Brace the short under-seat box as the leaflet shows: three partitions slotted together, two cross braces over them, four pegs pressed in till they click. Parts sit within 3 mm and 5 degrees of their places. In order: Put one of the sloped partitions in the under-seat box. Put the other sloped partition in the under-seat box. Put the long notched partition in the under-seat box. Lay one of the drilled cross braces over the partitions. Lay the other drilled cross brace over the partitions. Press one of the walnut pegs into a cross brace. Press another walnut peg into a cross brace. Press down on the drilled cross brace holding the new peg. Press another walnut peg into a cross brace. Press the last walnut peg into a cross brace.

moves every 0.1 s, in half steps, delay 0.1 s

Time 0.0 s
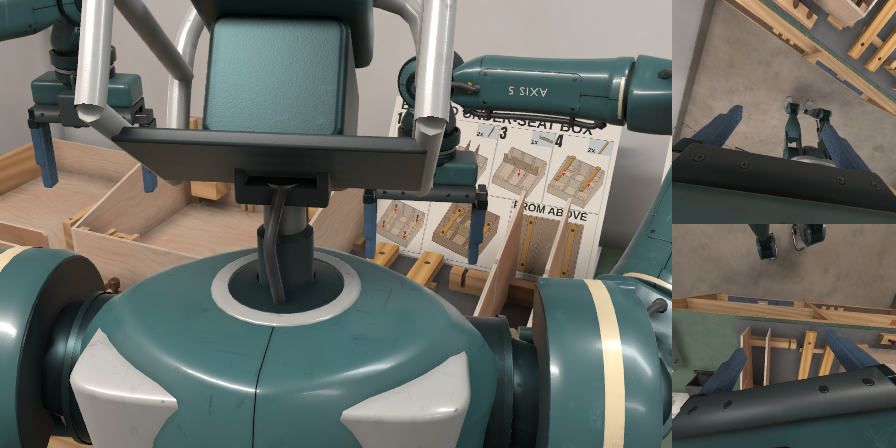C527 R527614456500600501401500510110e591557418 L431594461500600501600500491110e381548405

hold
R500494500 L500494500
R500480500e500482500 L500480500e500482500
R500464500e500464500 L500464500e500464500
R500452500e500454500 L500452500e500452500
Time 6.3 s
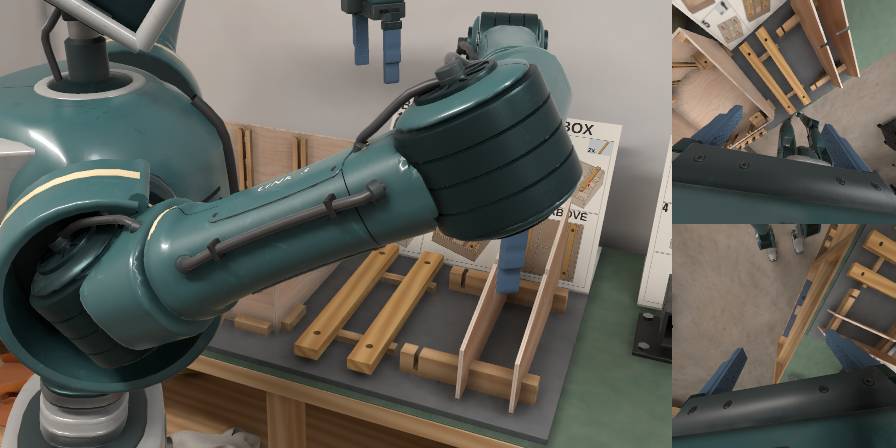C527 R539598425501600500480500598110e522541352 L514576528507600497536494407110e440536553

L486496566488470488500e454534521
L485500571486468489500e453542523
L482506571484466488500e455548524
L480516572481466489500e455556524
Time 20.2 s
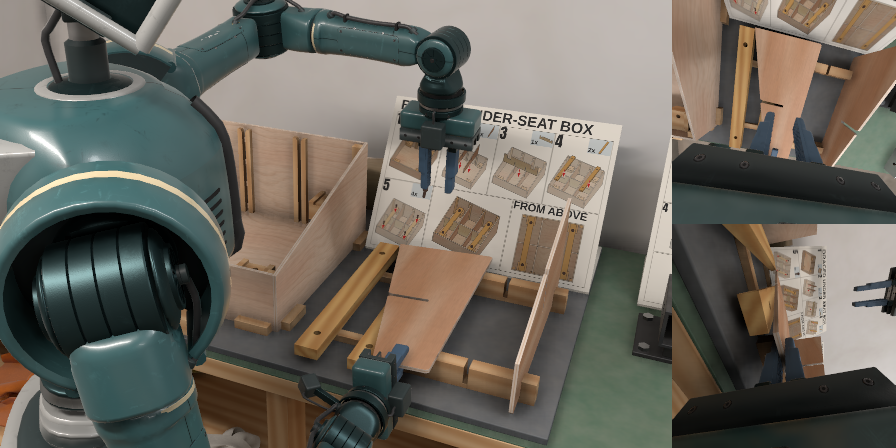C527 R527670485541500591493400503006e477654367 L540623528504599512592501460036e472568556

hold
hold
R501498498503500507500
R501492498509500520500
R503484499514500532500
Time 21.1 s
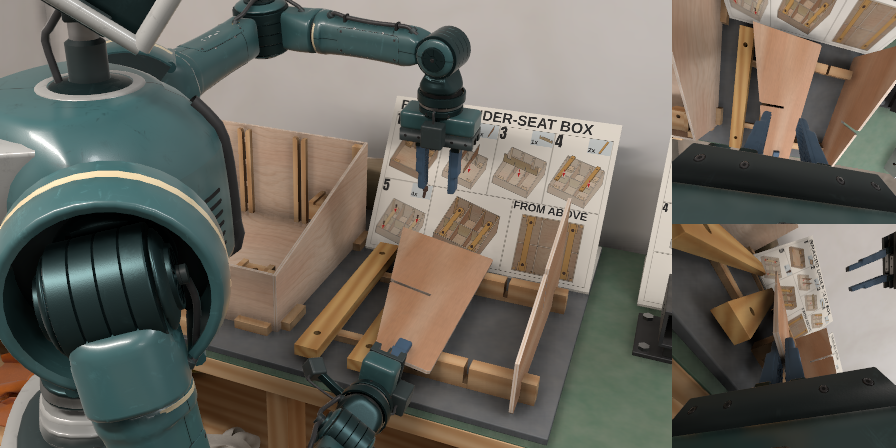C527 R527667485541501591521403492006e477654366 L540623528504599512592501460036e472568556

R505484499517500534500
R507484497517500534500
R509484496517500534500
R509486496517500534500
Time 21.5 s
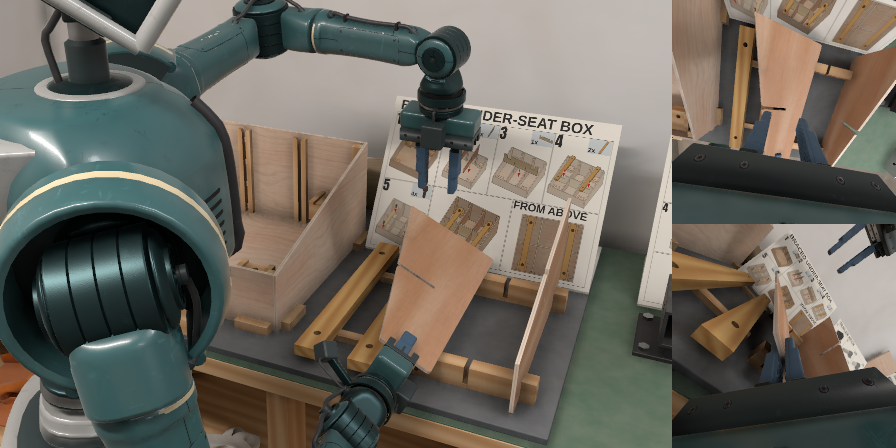C527 R528664485541501591542411482006e477654365 L540623528504599512592501460036e472568556

R509486496517500534500
R509486496517500534500
R510486495517500534500
R510488495517500534500 L507502497
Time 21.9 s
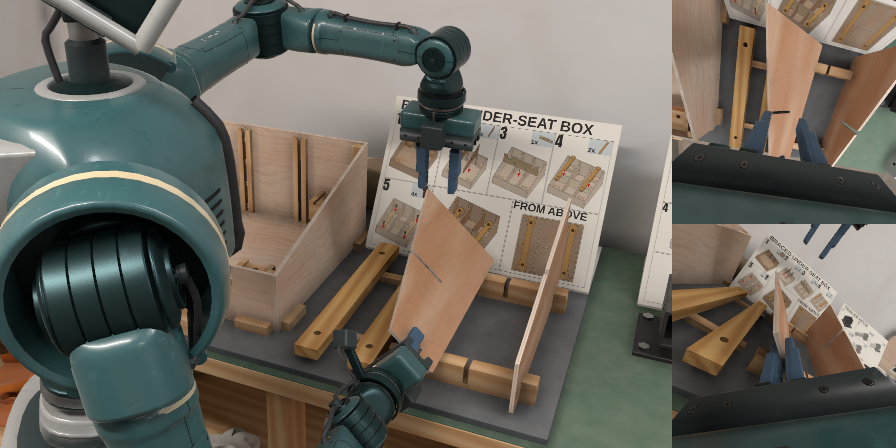C527 R530661484541501591563427473006e478654365 L540623528504599512592501460036e472568556

R512490496515500533500 L518508490497500501500
R513490494515500533500 L526514483
R515492495515500533500 L531516484496500502500
R516492493517500534500 L531514484496500502500
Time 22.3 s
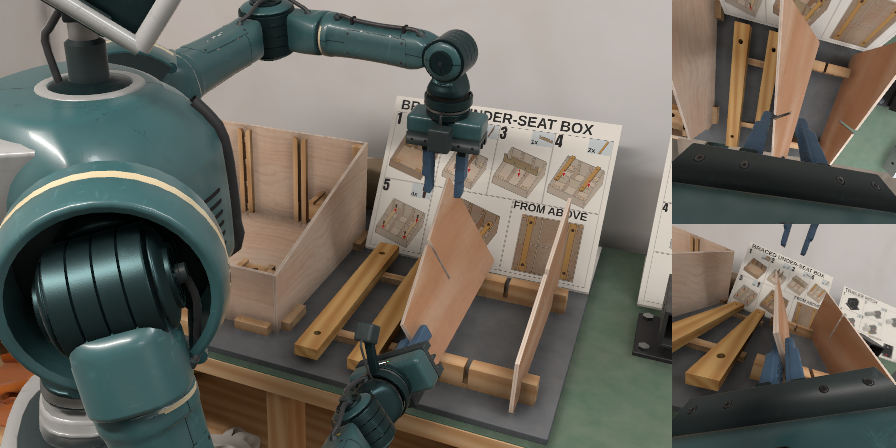C527 R533659482540501592580451465006e480653363 L544625526504599510592501460036e476568554

R515494495517500534500 L531514484496500500500
R514494492514500534500 L532516482496500500500
R513494494514500534500e513492494 L532516482
R513498494515500533500e533484487 L529516483496500502500
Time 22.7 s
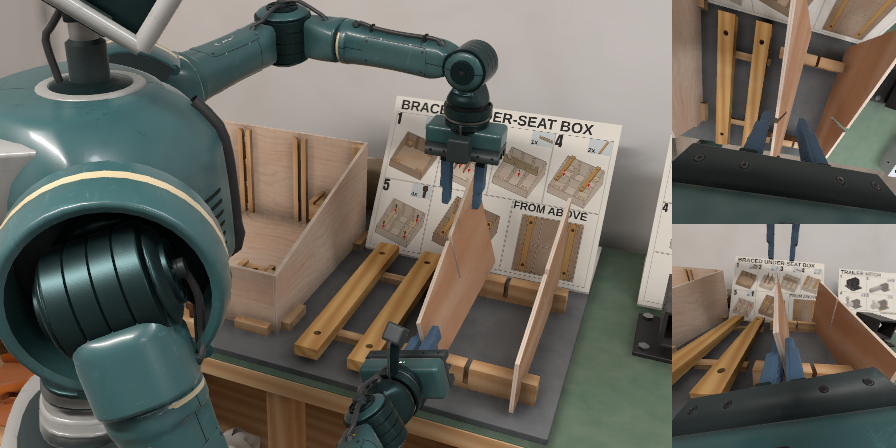C527 R536658481540501592589477461006e485651361 L551628522503600507592500460036e483570550

R518498494515500533500e544478485 L528514484
R513498494512500526500e533482487 L522512487497500501500
R507498497506500513500e518490494 L511504493498500499500
hold
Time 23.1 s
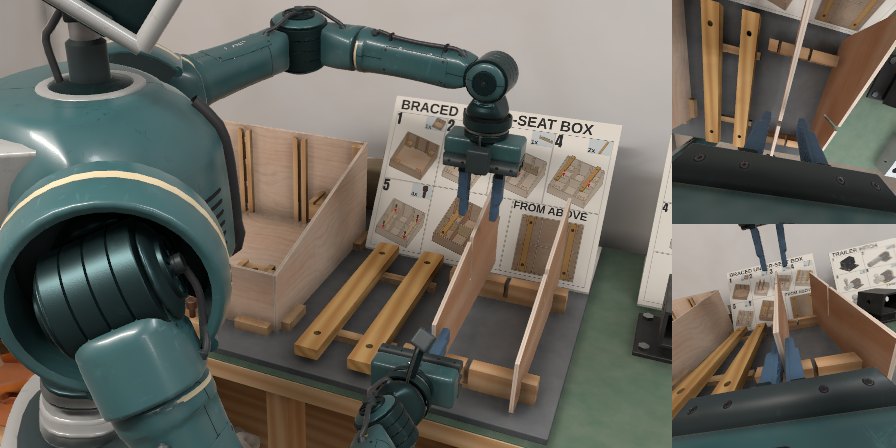C527 R539658480540500591591499460006e492647359 L556630519501600505592501460036e487571546

R497498501
hold
hold
hold
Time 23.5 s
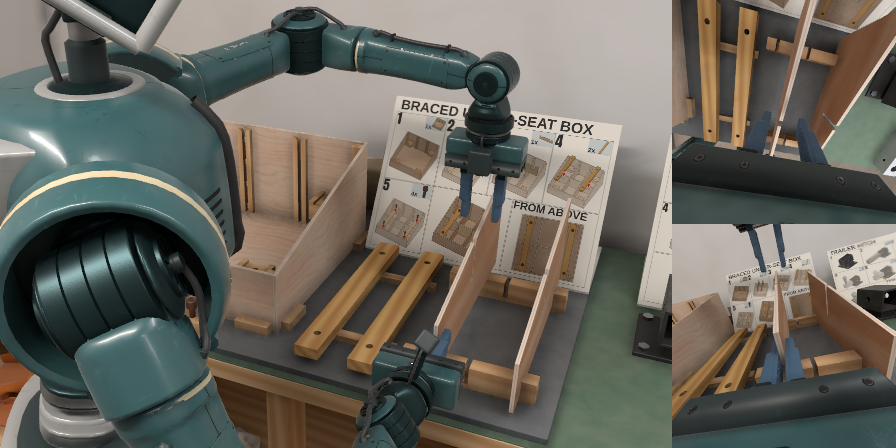C527 R539658480540500591591499460006e491648359 L556630519502600505592500460036e487571546

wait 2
R499496502
hold
R497498501502500501500
hold
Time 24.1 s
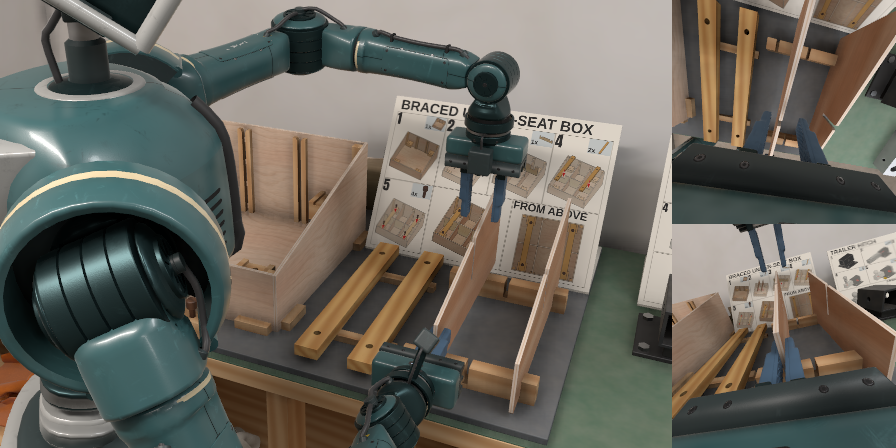C527 R539658480540501592592499460006e491648359 L556630519502600505592500460036e487571546

hold
R500496500 L499516502498500499500
L500536504
L498554503
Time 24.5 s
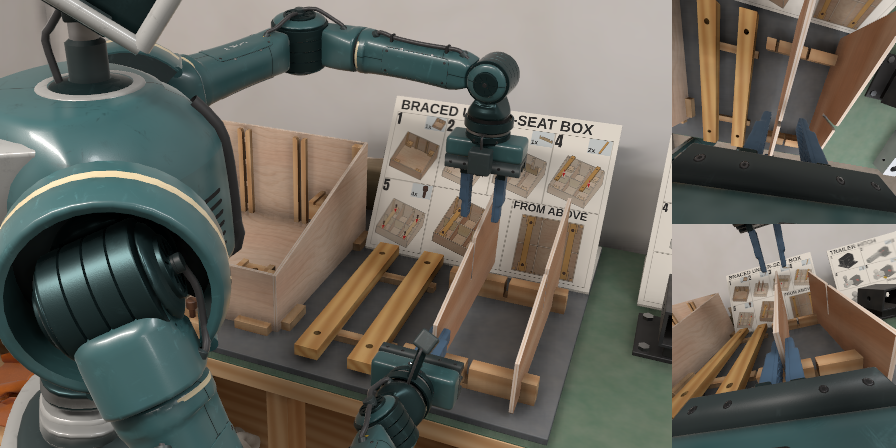C527 R539658480540501592592500460006e491648359 L556632519503600504592499461036e486573547

L499562502
L500558500e504518498
L500546500
L500524500
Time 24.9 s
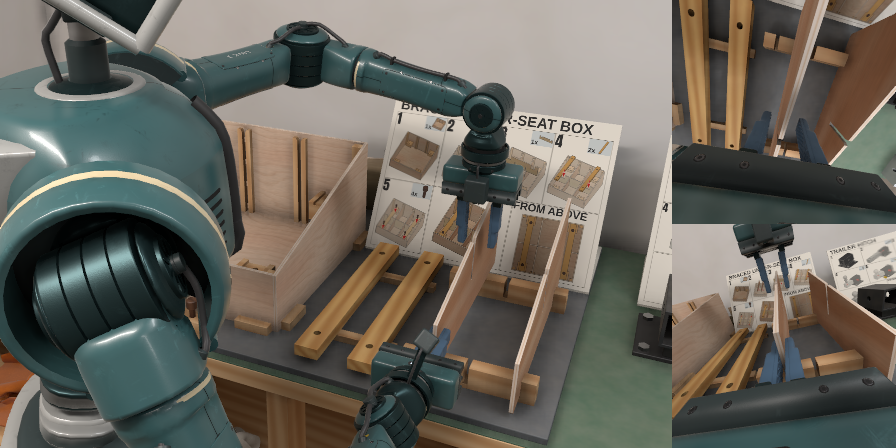C527 R539658480540501592592500460006e491648359 L556644520502600504592499460036e487577547

L500508500
L501500498
hold
hold
hold
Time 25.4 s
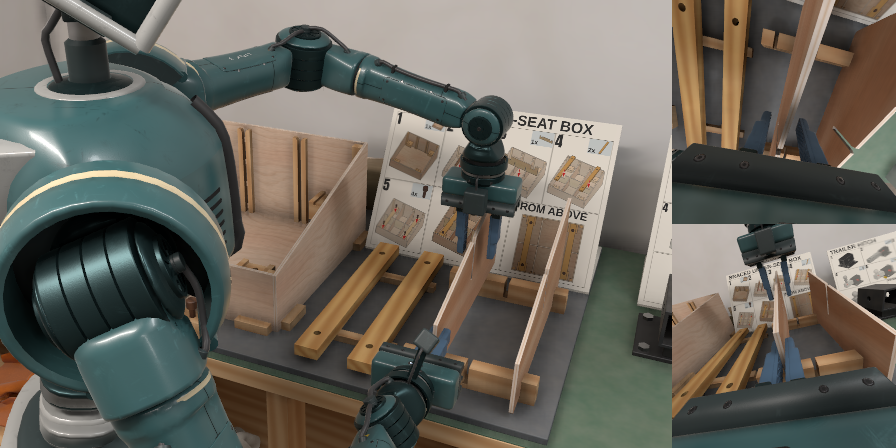C527 R539658480540501592592500460006e491648359 L556646520502600504592499460036e487578547

L500500500500500500464
hold
hold
hold
hold
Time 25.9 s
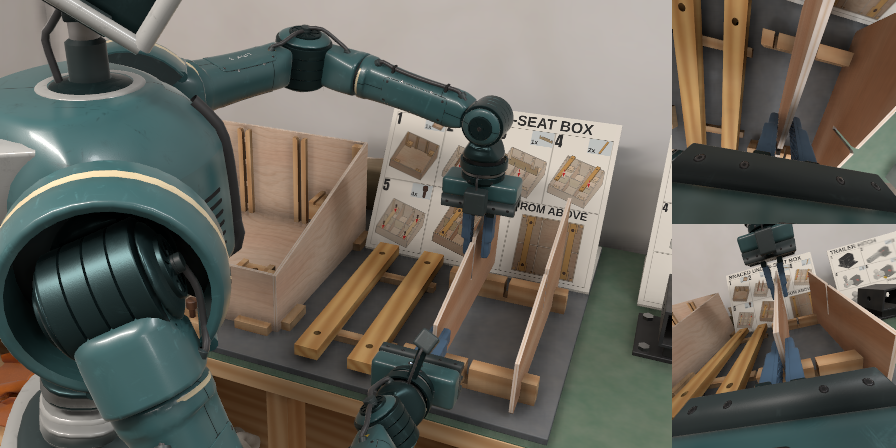C527 R539658480540501592592500460006e491648359 L556646520502600504592499461008e487578546

hold
L500500500
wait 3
R499498502500500500534
hold
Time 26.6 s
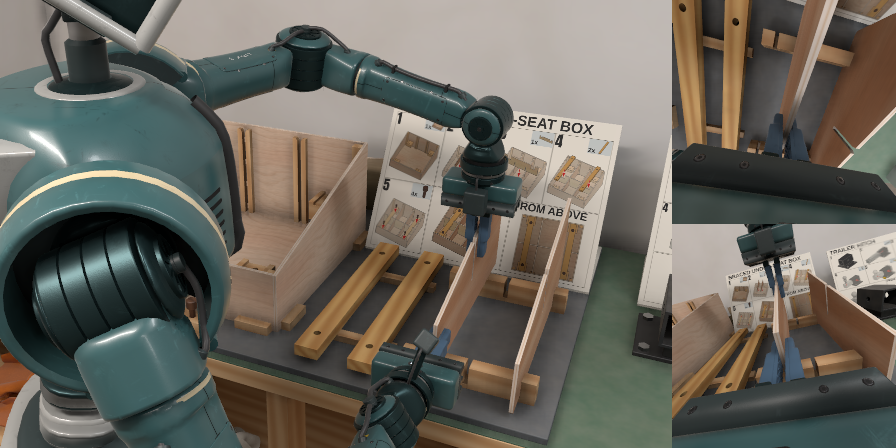C527 R539658480541501591591500459006e490648360 L556646520502600504592500460006e487578546

hold
hold
hold
hold
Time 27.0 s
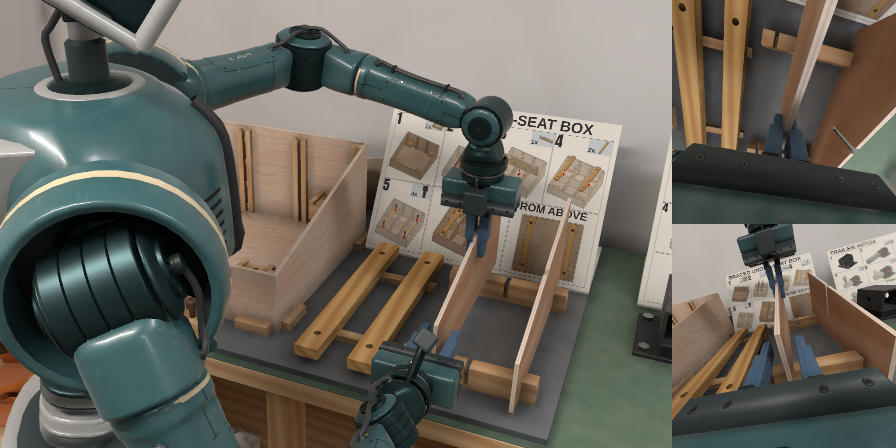C527 R539657480541500591591500459040e490648360 L556647520502600504592499461006e487578547

R495500490
R487500471
R481500451 L500486500
R473498437 L499464497
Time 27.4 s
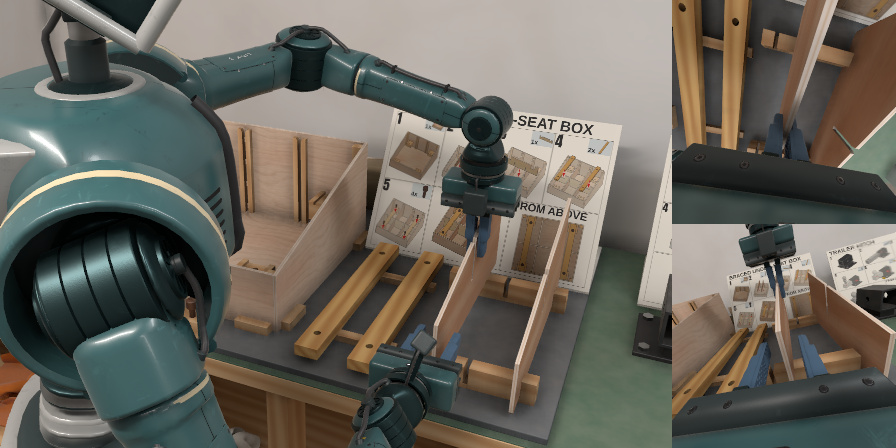C527 R537657476541501591591500459040e489647354 L556646520502600504592499461006e487577547

R471492429 L497440498
R474480428 L490424501
R482466433 L474422512503500499500
R492450439e495462436 L449428525507502497500
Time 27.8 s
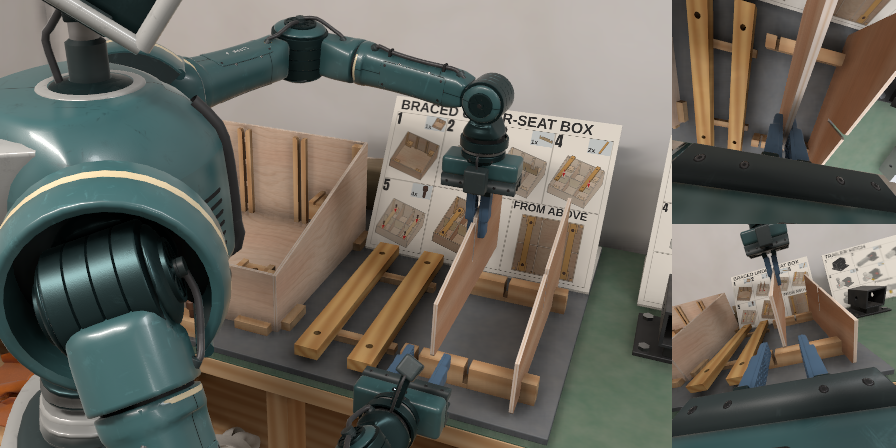C527 R532655461541501591591500459040e485642339 L555634520503600504592499460006e484572549

R499440443e514450438 L427440540508500498500
R502436447e520444440 L413450548508500498500
R502442454 L407456549508500498500
R502450462 L404456550509500496500e402490541
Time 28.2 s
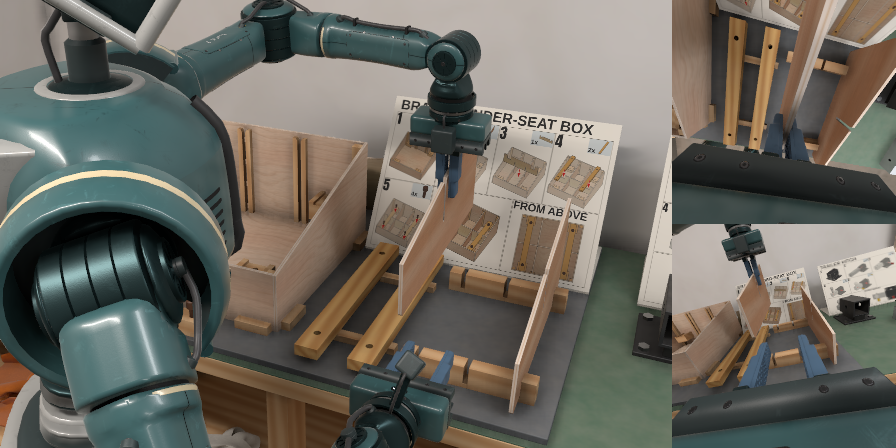C527 R532643449541501591591500459040e488631326 L539622528505599510592499460006e467568559

R501466475 L406458551509500496500
L406460551508500498500
L405464552507500500500
R502500501 L402468553507500500500
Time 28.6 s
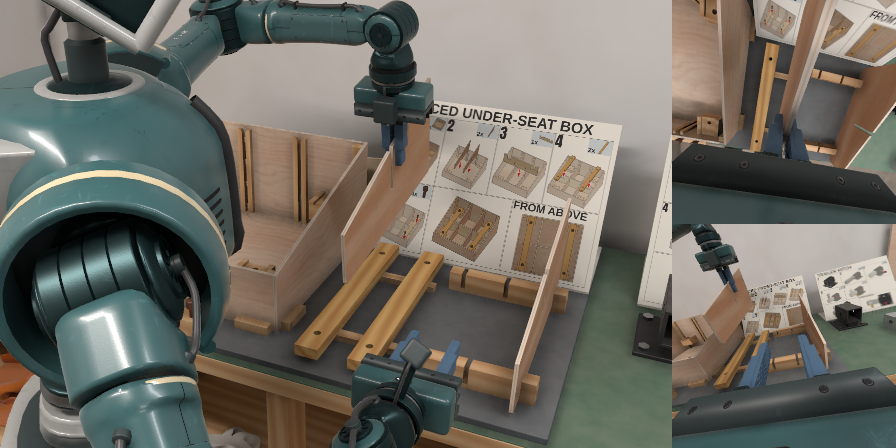C527 R532637445541501591591500459040e488627323 L519613538508598516592499460006e446570565

L402476553505500499500
L400482554
L399490555502498501500
L399496555
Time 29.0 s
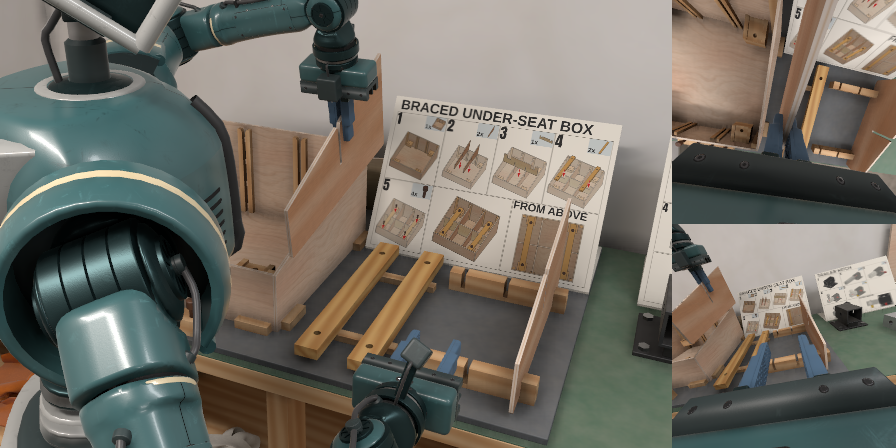C527 R532637445541500591591500459040e488627323 L498608549510598519592499460006e424578565

L401500555502500501500
L401500555
L400500554e399538458
L399502555e400518449
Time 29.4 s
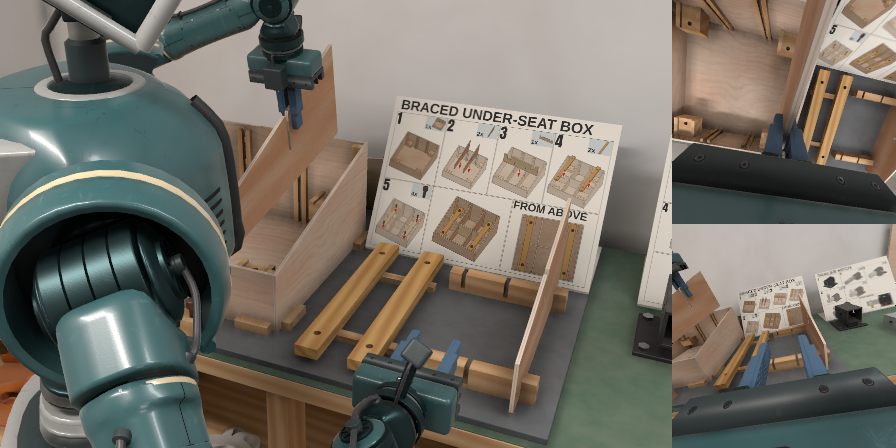C527 R532637445541500591591500459040e488627323 L480608559509598520592499460006e408586561

L399502555e396494439
L401500555e402478434
L401498555e410466429
L401498555e421460429
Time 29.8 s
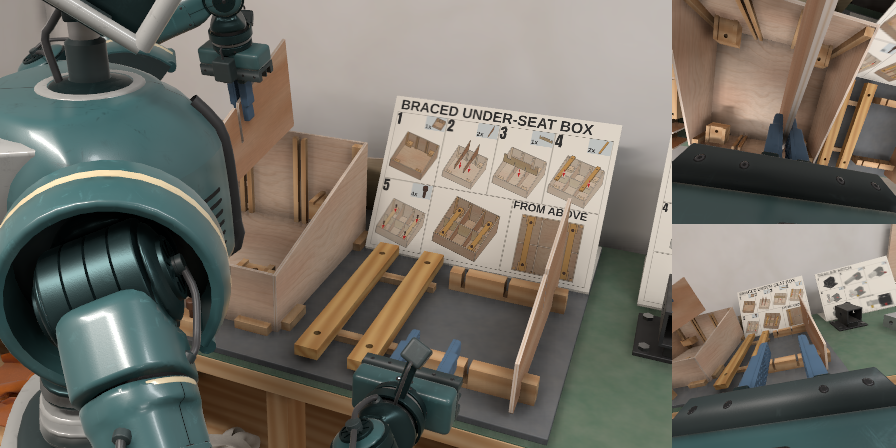C527 R532637445541500591591500459040e488627323 L456609572509598520592500460006e382584545

L413498548e443474440
L433498537
L458500523
L478502513
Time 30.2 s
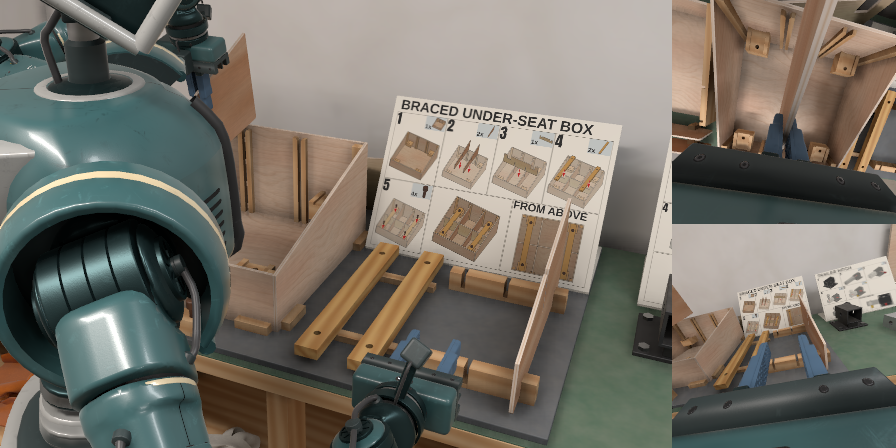C527 R532637445541500591591500459040e488627323 L440609581509598520592500460006e374581535

L492500505
hold
L500498500
hold
hold
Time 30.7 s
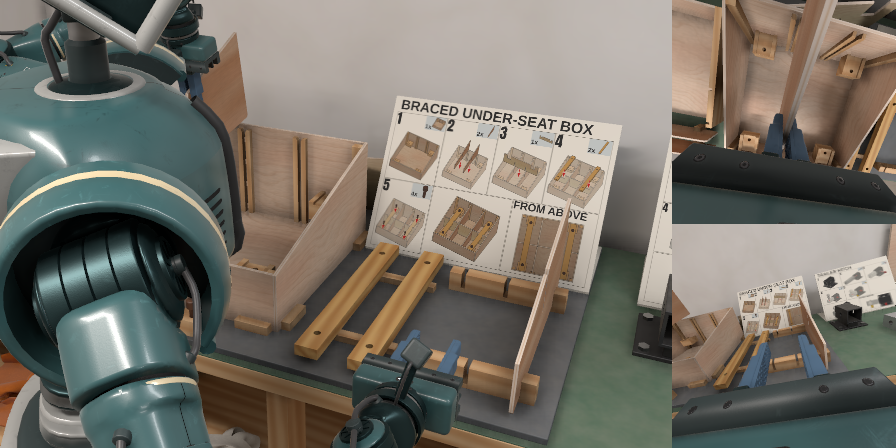C527 R532637445541500591591500459040e488627323 L438609583509598520592500460006e373581535

hold
hold
hold
R501502498
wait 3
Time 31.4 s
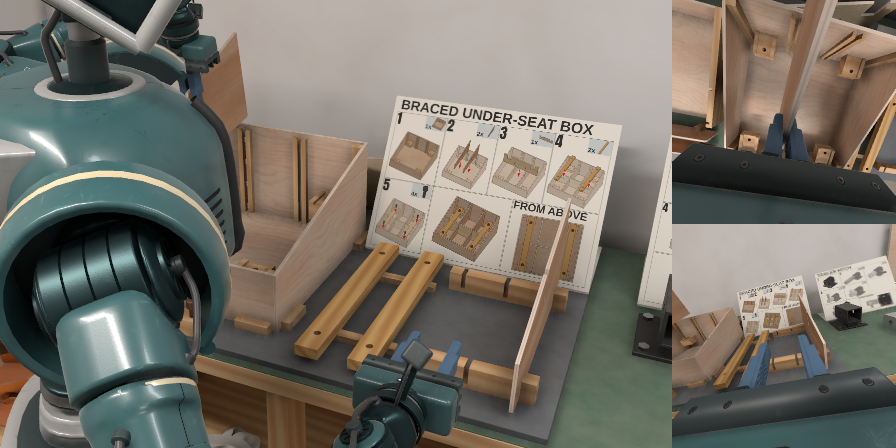C527 R532637445541500591591500459040e488627323 L438609582509598520592500460006e373581535

L496514502
L492530505499498497500
L493538503
L497538501
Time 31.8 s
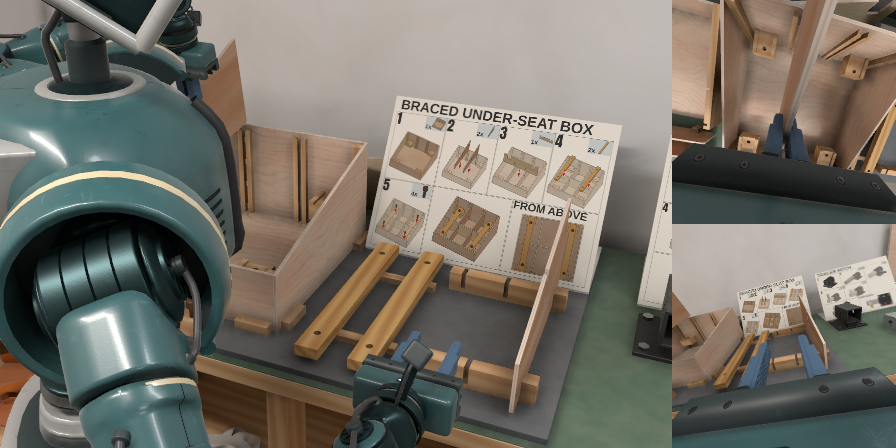C527 R532637445541500591591500459040e488627323 L437614583510598520592499461006e372583533

L502536501
L501536503
L500536500
L502536501499500502500e502512501
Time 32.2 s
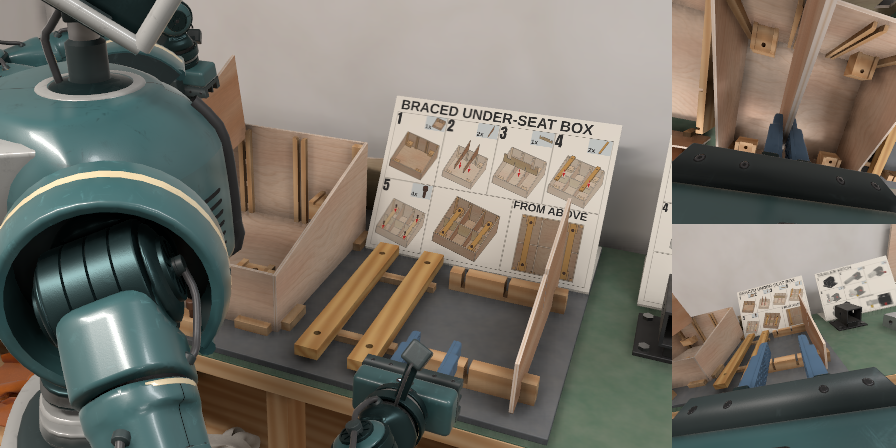C527 R532637445541500591591500459040e488627323 L437621584510598520592499461006e371584532

L502534504495500504500
L504534509491500504500
L504534512485500505500
L504532512485500505500
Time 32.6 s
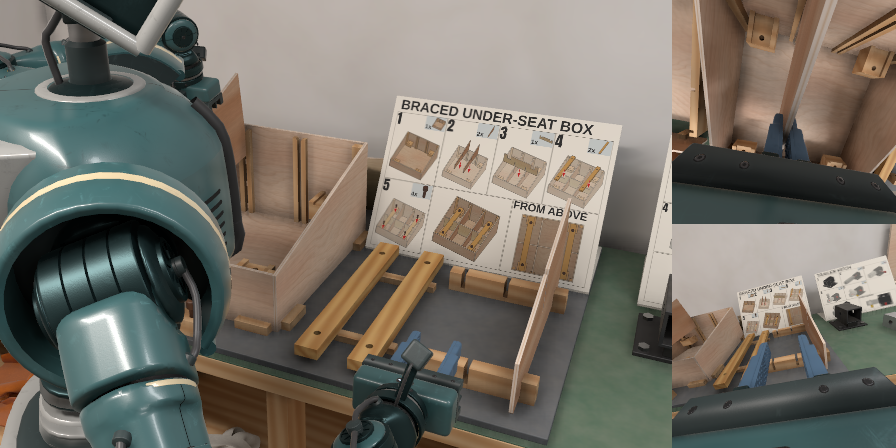C527 R532637445541500591591500459040e488627323 L438630585507599514592499461006e373585535

L505530510487500506500
L505528510487500506500
L503518507
hold
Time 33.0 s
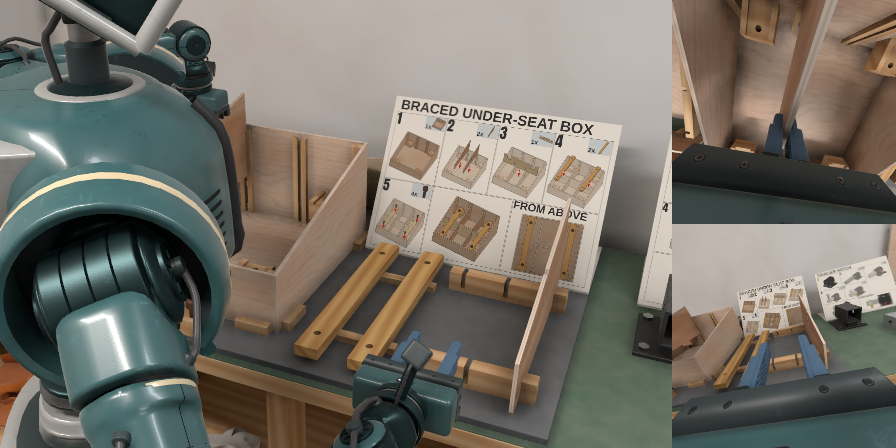C527 R532637445541500591591500459040e488627323 L439635587503600505592499461006e377584540

L500500500500500500500
hold
hold
hold
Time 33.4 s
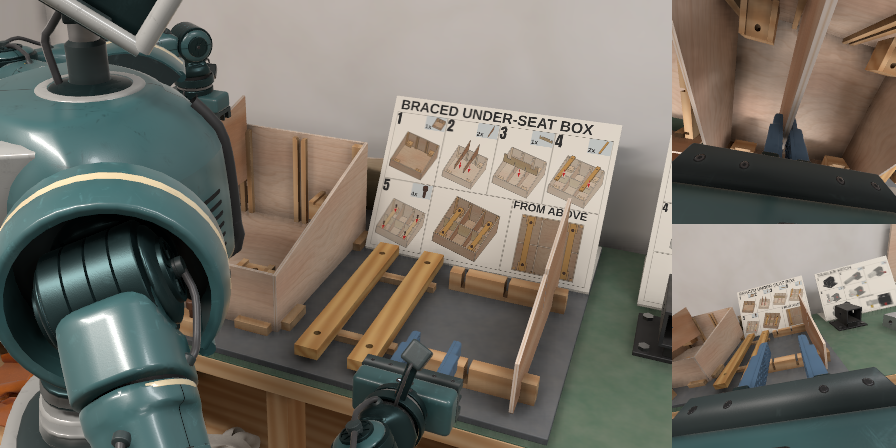C527 R532637445541500591591500459040e488627323 L439636587503600505592499461006e377584540

L501516498
L501536498e499510497
L500550500e499516497
L500556500
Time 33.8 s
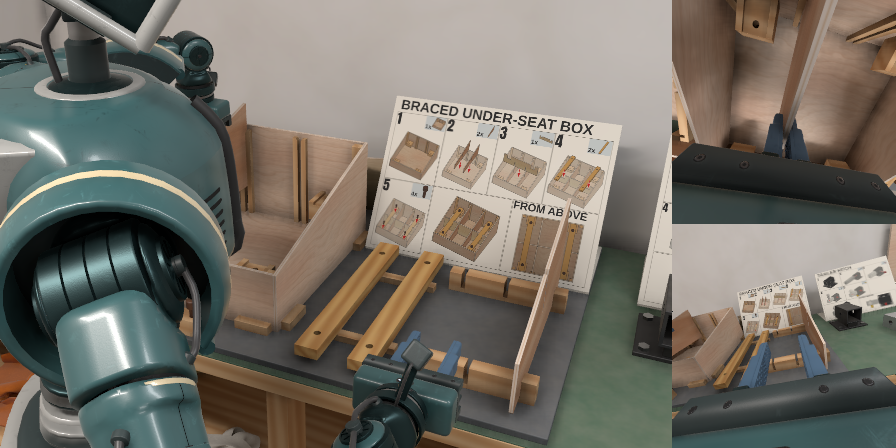C527 R532637445541500591591500459040e488627323 L439641587502600505592500461006e377584540

L500556500
L500550500
L500538500
L499528497
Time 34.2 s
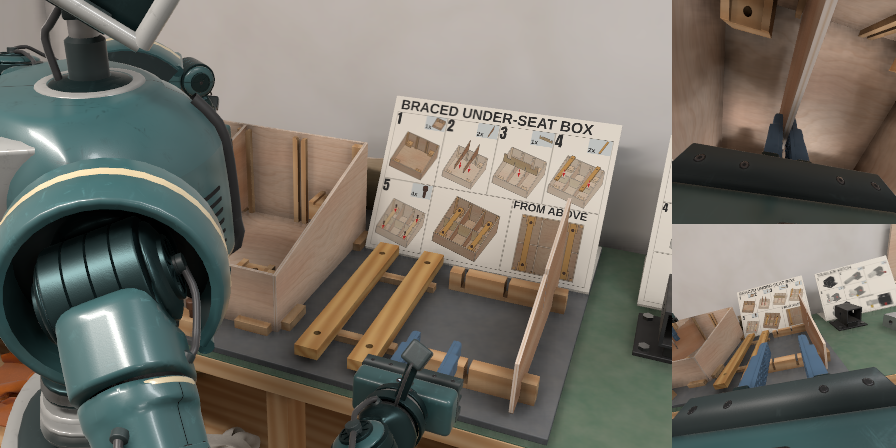C527 R532637445541500591591500459040e487627323 L439652587503600505592499461006e378586540

L500514500
hold
hold
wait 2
L500502500500500500530
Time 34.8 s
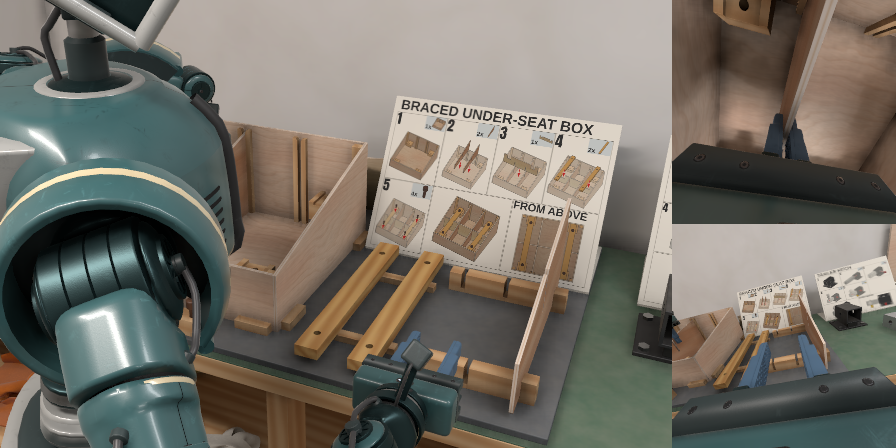C527 R532637445541500591591500459040e487627323 L439655587503600505592499461006e378586541

hold
hold
hold
hold
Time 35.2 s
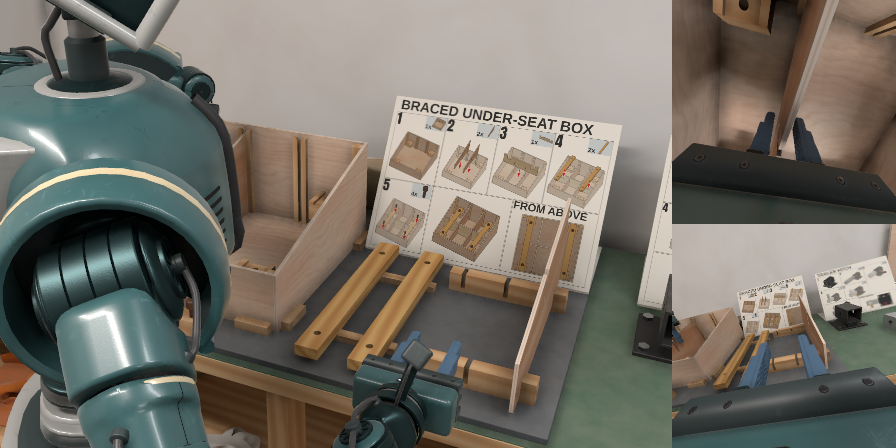C527 R532637445541500591591500459040e487627323 L439655587503600505592499461031e378586541

hold
L500486500
L500464500e498498499
L503438499e498494499
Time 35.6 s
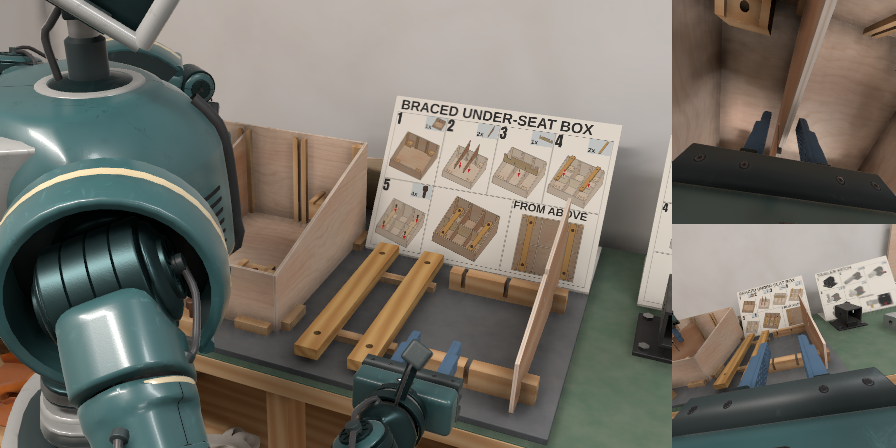C527 R532637445541500591591500459040e487627323 L439653587503600505592499461036e378586540

L508416495e498492499
L525414485e508488510
L551430470e520492521
L577456458
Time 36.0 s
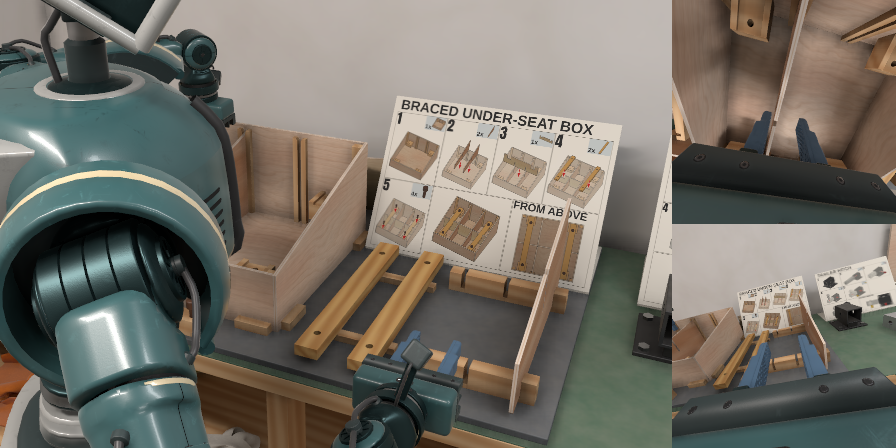C527 R532637445541500591591500459040e488627323 L442636585503600505592499461036e378585540

R502500501 L591480450
L596496446
L597500444
L596500446e570496550
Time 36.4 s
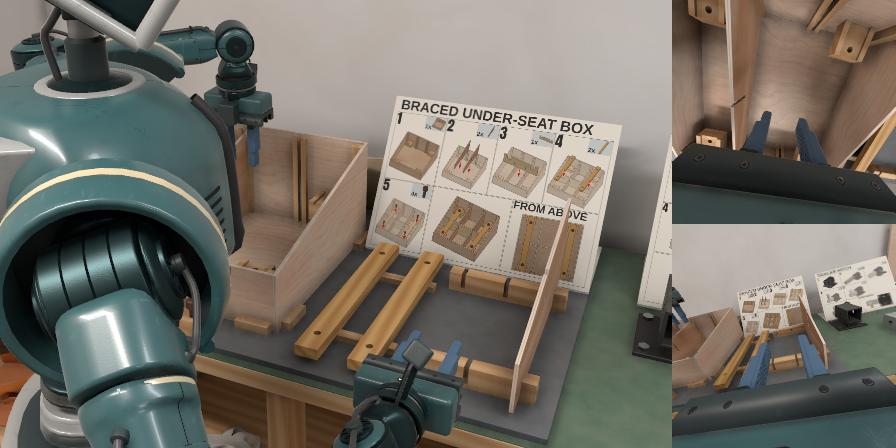C527 R532637445541500591591500459040e488627323 L461632575502600505592500461036e387583549

L597498444e580498549
L599498445e587496546
L598498447
L598500447
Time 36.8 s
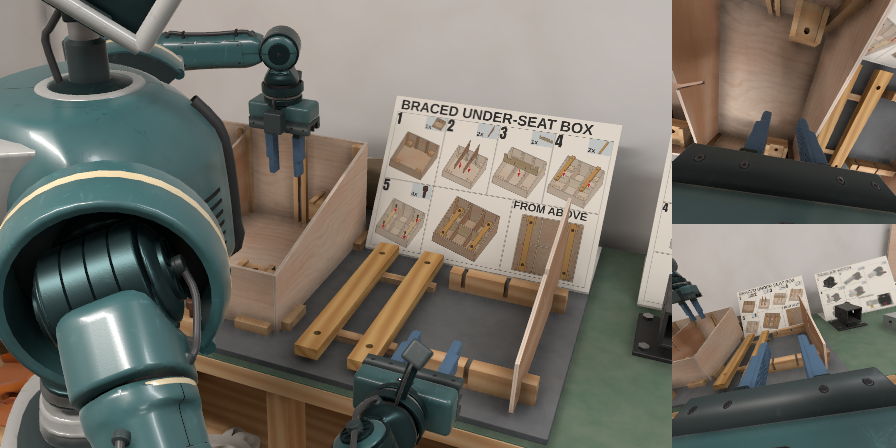C527 R532637445541500591591500459040e488627323 L482632563502600505592500461036e403582559

L596500446
L596498446
L596498446
L596498446
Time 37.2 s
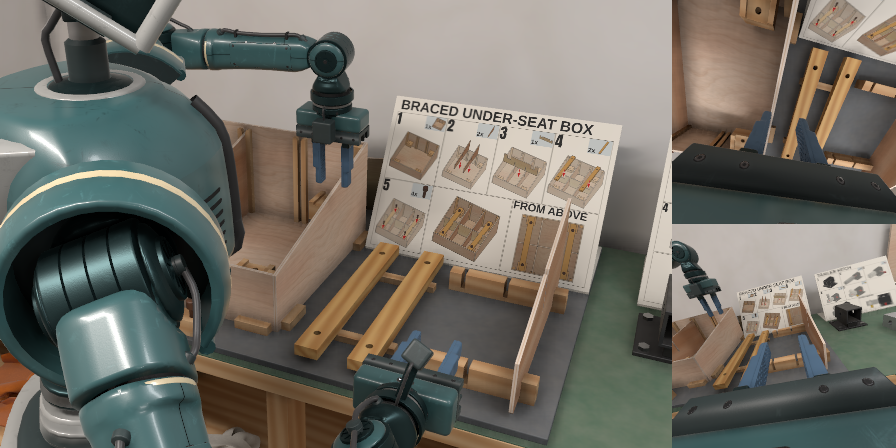C527 R532637445541500591591500459040e488627323 L502632552502600505592500461036e425579566

L596500446
L596500446
L598498447500502500500e608488479
L598498447e609484470
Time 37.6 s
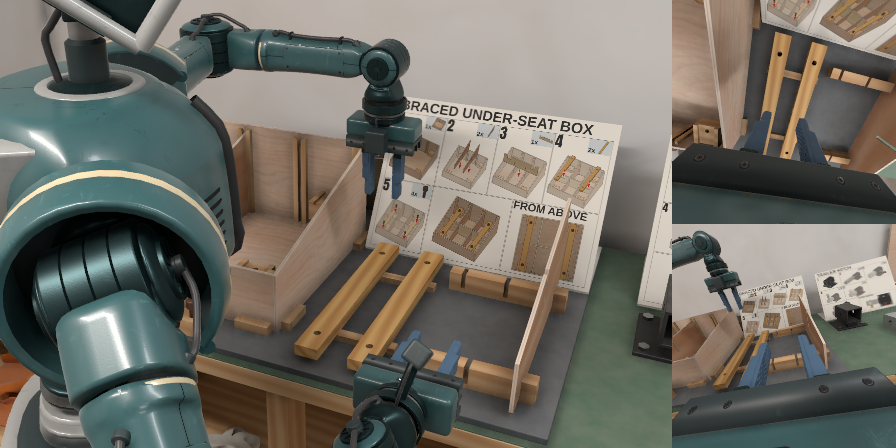C527 R532637445541500591591500459040e488627323 L525632539502600505592500461036e455577564

L598498447
L597500444
L596498446
L598498447
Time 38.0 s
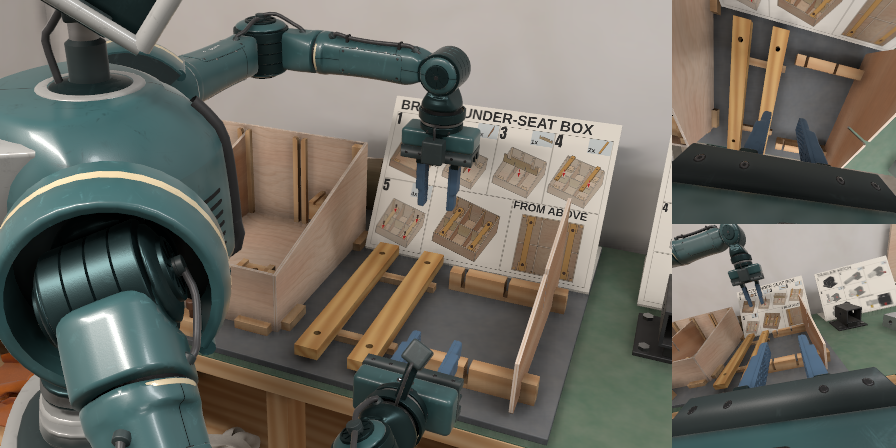C527 R532637445541500591591500459040e488627323 L546631528502600505592500461036e476576555

L598500447
L596500446
L596498446
L597502449
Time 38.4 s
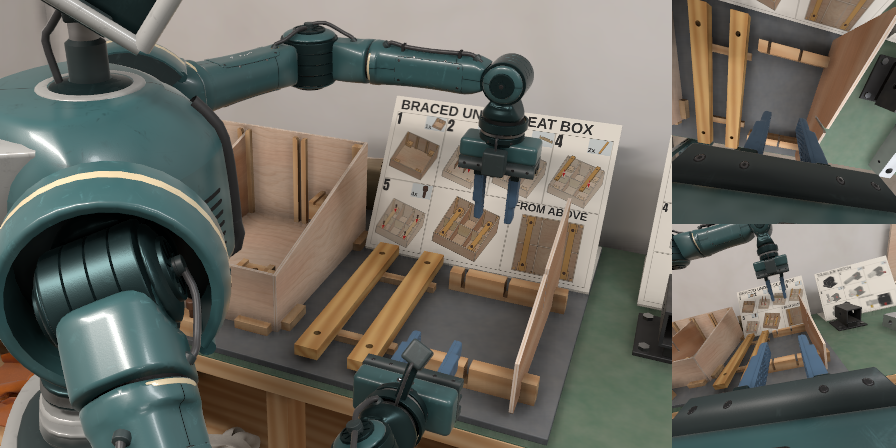C527 R532637445541500591591500459040e488627323 L564631518502600505592500461036e490576544

L596510450
L576524460
L545540476
L519538493
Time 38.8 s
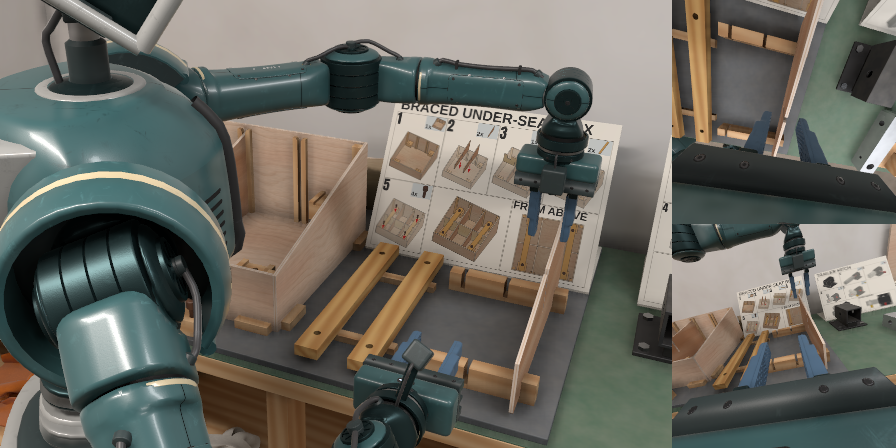C527 R532637444541500591591500459040e488627323 L582635508502600505592500461036e507580519

L506522501
hold
hold
L500502500
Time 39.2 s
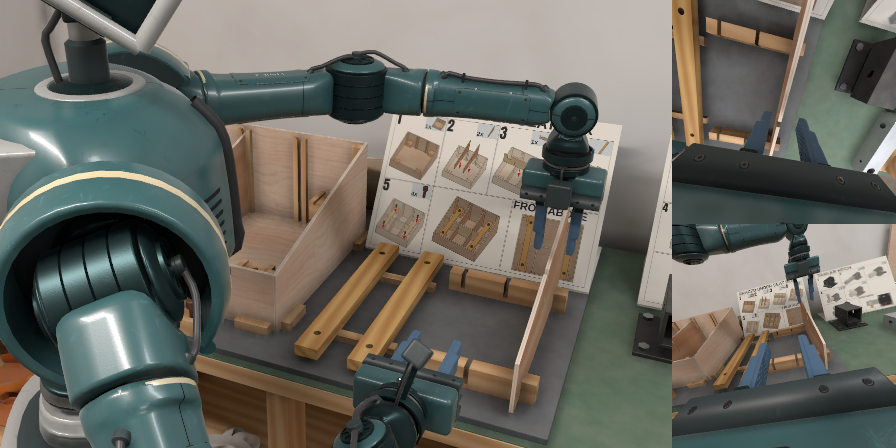C527 R532637445541500591591500459040e488627323 L582638508502600505592500460036e507581518

hold
hold
hold
L497516505e500500504
L495534509498498499500
